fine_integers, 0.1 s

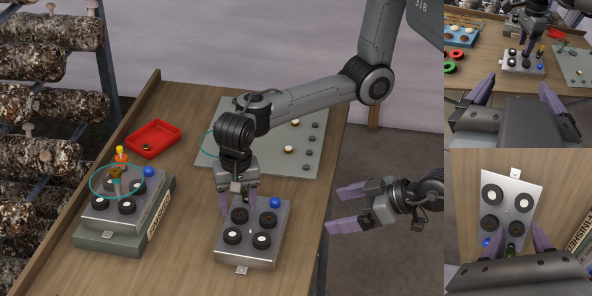R 438 -151 90, 0 0 -100, 98 -18 0, 52. L 277 11 162, 66 -56 -50, -64 -77 0, 94. Base. Camera 798 893 1111, -24 -75 -61, -94 33 -5
43817,-15118,9002,24109,20119,-3,5241,27691,1096,16158,23113,-8391,13319,9400,0,0,0

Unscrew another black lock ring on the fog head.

42993,-16288,7902,26080,17489,-6,5241,27742,1125,16179,23116,-8391,13331,9400,-5,14,-1
